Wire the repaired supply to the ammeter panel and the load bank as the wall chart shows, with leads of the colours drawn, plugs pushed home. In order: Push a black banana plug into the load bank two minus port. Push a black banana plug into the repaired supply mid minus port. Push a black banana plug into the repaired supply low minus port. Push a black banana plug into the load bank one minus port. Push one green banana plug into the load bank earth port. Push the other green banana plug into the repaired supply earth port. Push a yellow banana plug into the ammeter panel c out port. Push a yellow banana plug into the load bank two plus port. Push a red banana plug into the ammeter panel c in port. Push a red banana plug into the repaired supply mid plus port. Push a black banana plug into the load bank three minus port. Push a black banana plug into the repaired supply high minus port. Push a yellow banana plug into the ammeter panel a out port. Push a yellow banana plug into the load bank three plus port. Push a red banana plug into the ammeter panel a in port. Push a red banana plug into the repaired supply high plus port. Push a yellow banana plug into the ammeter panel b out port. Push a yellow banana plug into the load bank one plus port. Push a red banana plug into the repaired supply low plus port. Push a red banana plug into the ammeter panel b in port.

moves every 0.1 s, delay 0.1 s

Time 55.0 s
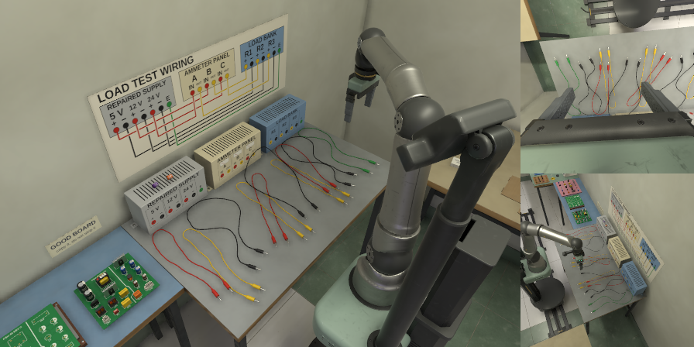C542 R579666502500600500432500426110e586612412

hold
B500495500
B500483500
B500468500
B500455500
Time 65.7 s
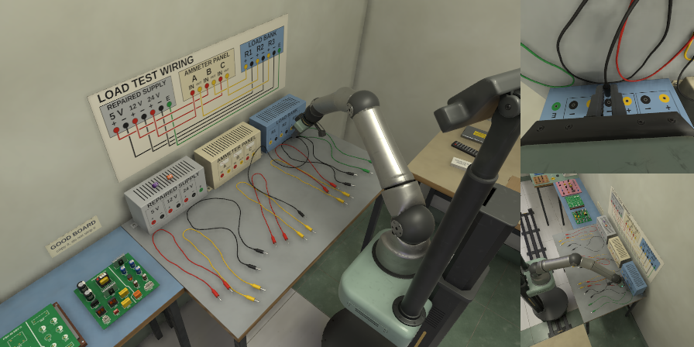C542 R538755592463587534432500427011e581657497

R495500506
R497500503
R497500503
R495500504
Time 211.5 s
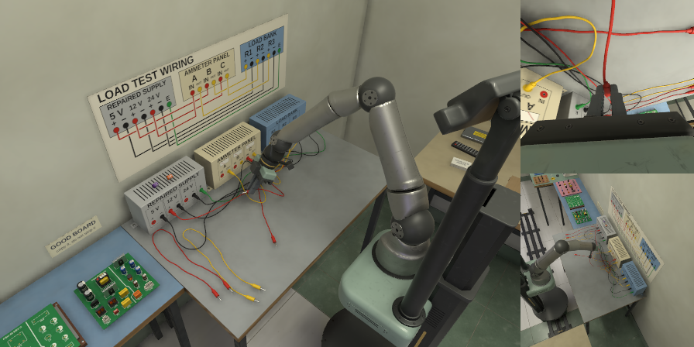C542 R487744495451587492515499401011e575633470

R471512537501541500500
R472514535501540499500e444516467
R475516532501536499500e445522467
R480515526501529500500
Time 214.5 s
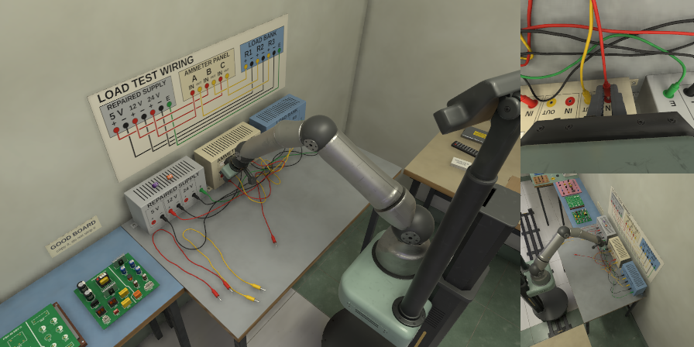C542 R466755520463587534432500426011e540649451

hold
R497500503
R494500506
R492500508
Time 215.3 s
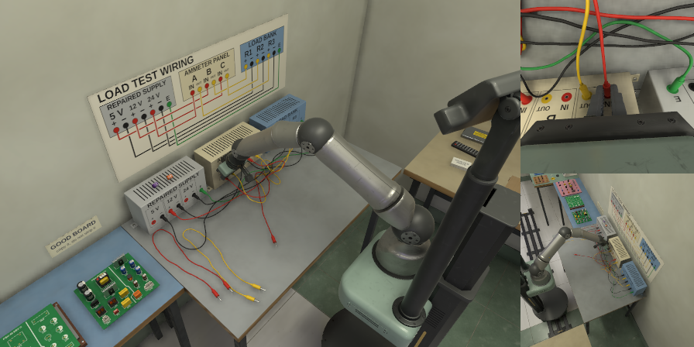C542 R463755522464587533432500426011e539652452

R498500502
R499500502
hold
hold
R500500500500500500500
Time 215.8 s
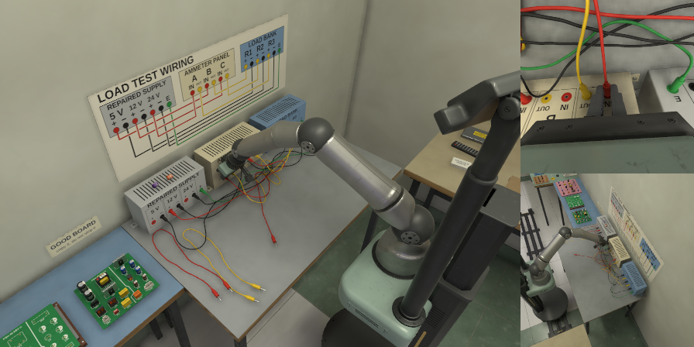C542 R463755522464587533432500426011e539652452

hold
hold
hold
R500500500500500500515
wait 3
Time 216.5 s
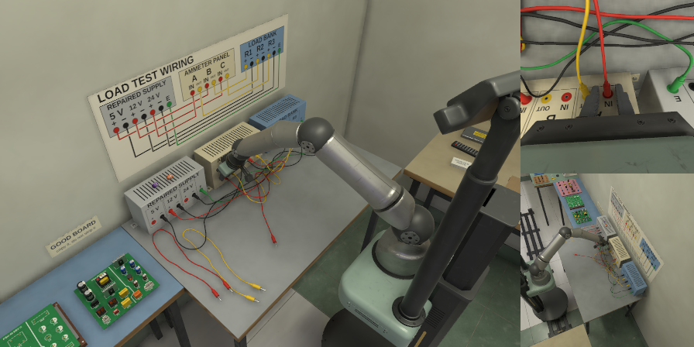C542 R463755522464587533432500426026e539652452

R500499500
R502496498
R504492495501499501500
R508486491501497501500
R512482485500493500500
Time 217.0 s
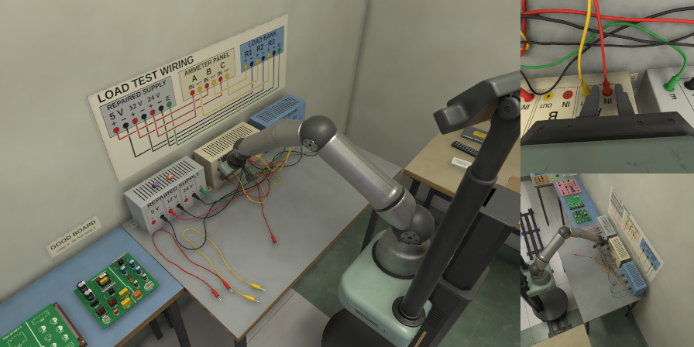C542 R465751520462586533434500425026e542648451

R516481478499484500500
R519483470499474500500
R521486466500466500500
R521489463500461500500
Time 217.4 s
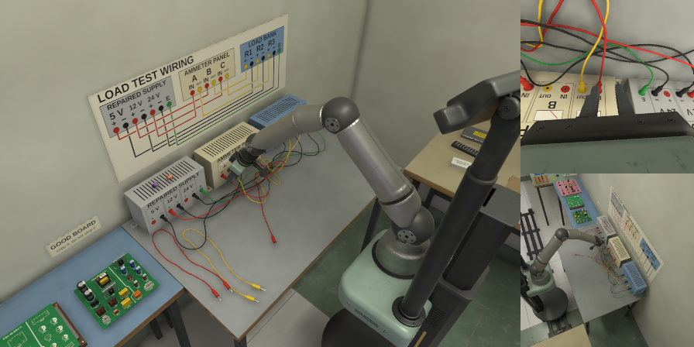C542 R473744510454587521458500409026e554638456

R522492461500458500500
R523495459500456500500
R524498458499455500500
R525501459499455500500e524507523
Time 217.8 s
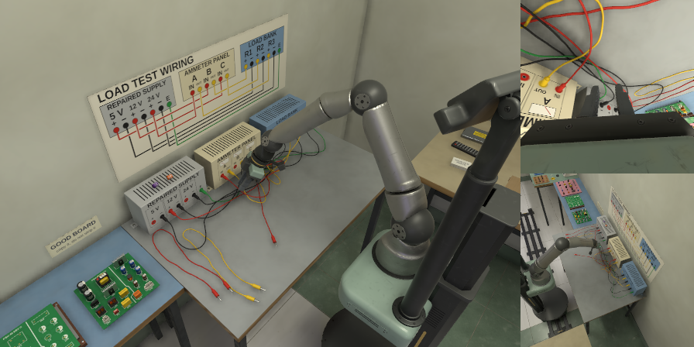C542 R484741490452587486529501404026e578634473

R527504459499455500500e515508519
R527506459499455500500
R527509461499456500500
R528512462499456499500
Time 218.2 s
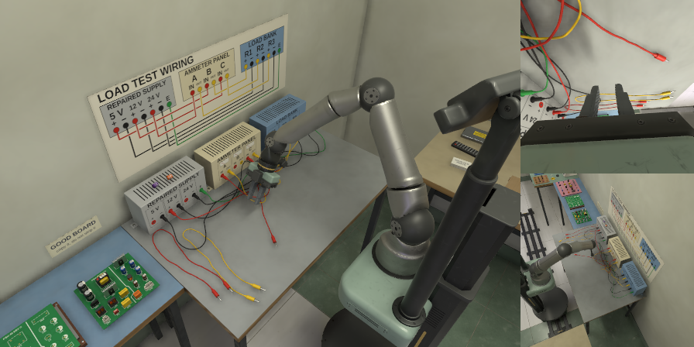C542 R496744473471587459583501444026e583638480

R528514463499456499500
R525514467499457499500
R521514474499461500500
R517513482500468500500
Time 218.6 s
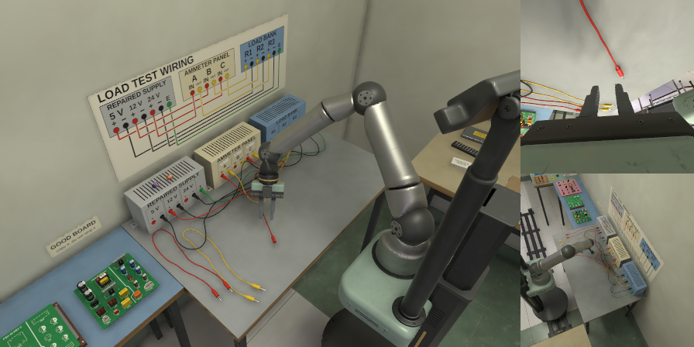C542 R507749460499587450600500498026e580642484

R511509489500479499500
R506505494500488499500
R503503498500494500500
hold
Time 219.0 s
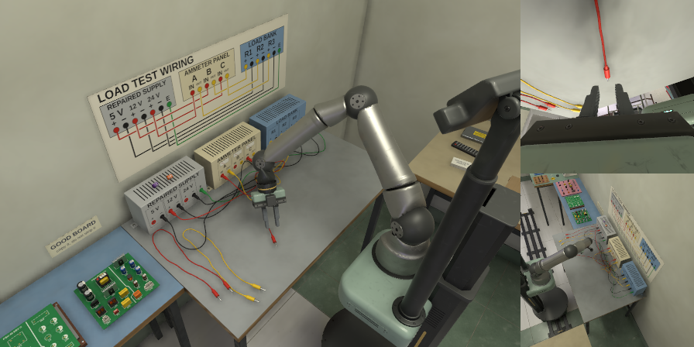C542 R511753455514587452596500527026e575646485

R500500500
hold
R500502499
R500507498
R501514496
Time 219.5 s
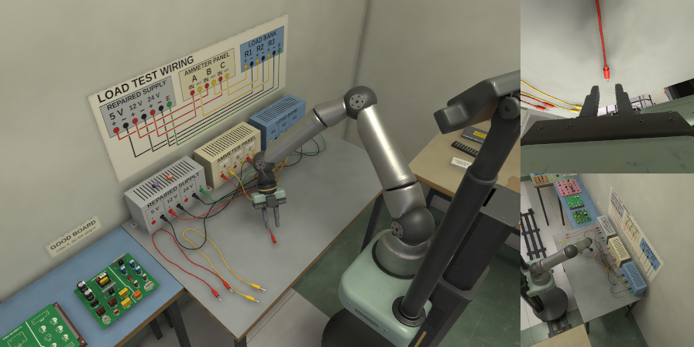C542 R511754455514587452596500528026e574646485

R502523493
R502527492
R501522494
R501513496
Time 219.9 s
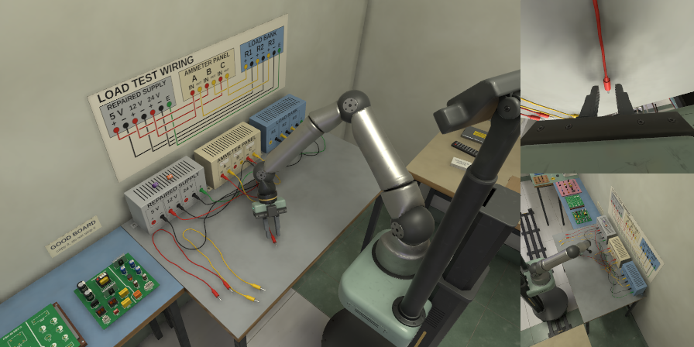C542 R512764452514587452596500528026e570652488

R501506498
hold
R500500500
hold
R500500500500500500474
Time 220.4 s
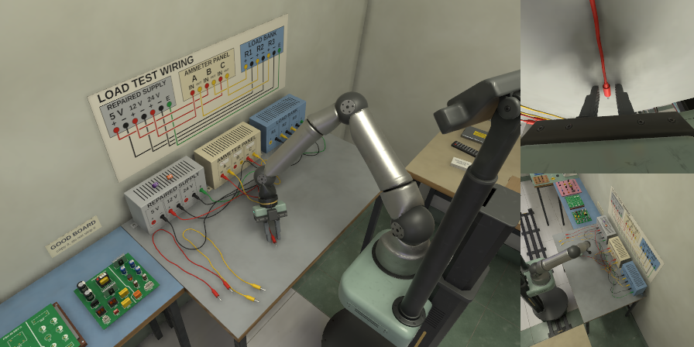C542 R512766452514587452596500528026e569653488

R500500500
hold
hold
R500498500
R500495500
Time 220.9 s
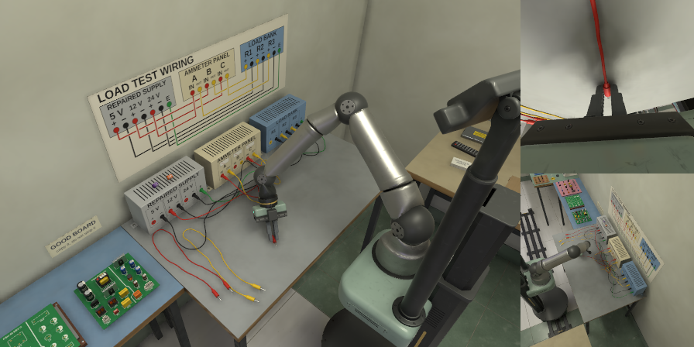C542 R512766452514587452596500528011e570653488

R499490500500503500500
R495481500500510500500
R488473501500519500500
R477469503500528500500
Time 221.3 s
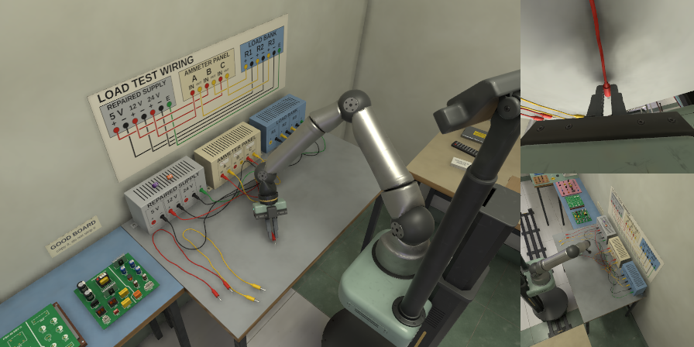C542 R511759451508587451599500517011e574647485

R467469506499536500500
R459473508499540500500
R454479511500542500500
R451485513500543500500
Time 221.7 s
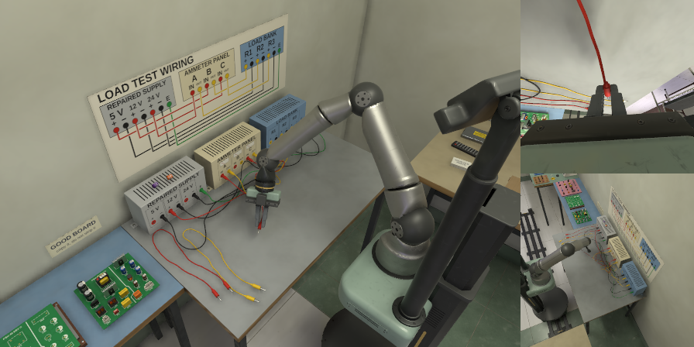C542 R495747454481587453592499462011e576639478

R450490516500543500500
R450495518501543500500
R451499520501543500500
R454503521501542500500
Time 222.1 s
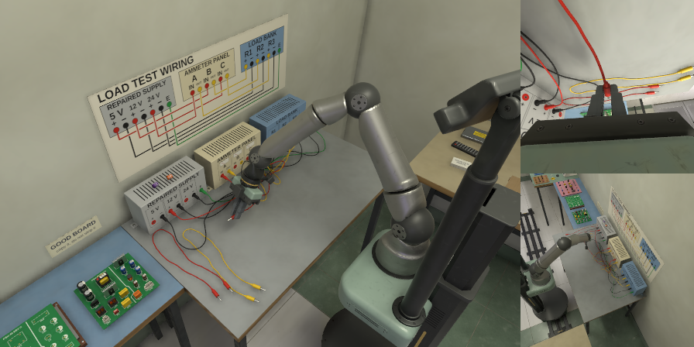C542 R473743461457587475549499413011e566635466

R456506522501542500500
R458508523502542500500e456509452
R460511525502541500500e454518451
R463515527501540500500
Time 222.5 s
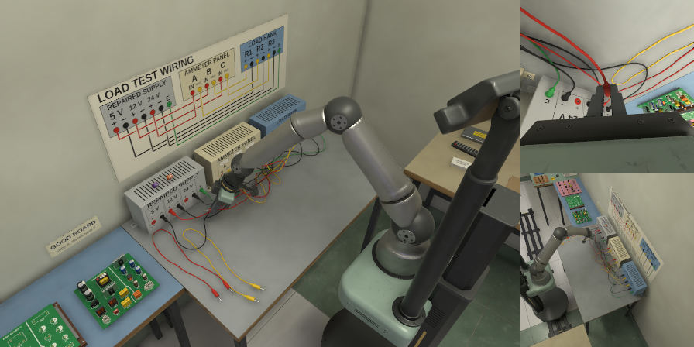C542 R456745470451587502495499400011e553637451

R465516526501539500500
R471515522502532500500
R479514517502523500500
R487511512501513500500
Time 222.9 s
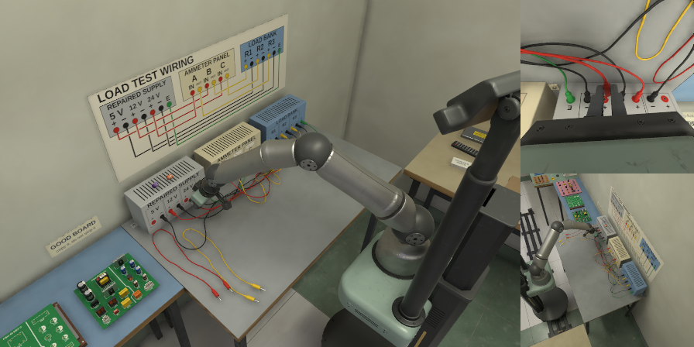C542 R439752481460587530439499421011e530655428

R493508507501505500500
R498504503
hold
hold
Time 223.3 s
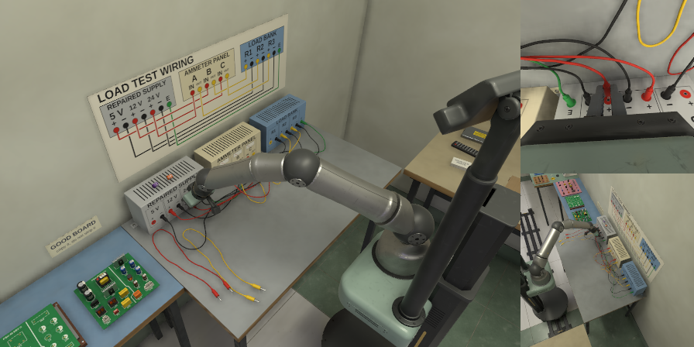C542 R436755484463587533432499426011e528659428

hold
R498500502
R497500504
R496501505
R495500505
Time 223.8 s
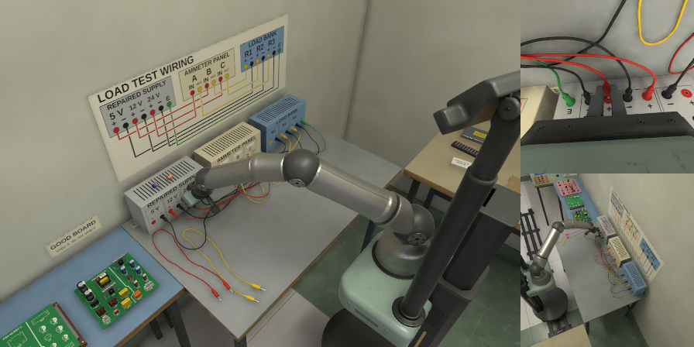C542 R436755485463587533433500426011e528660428

hold
hold
hold
R497500503
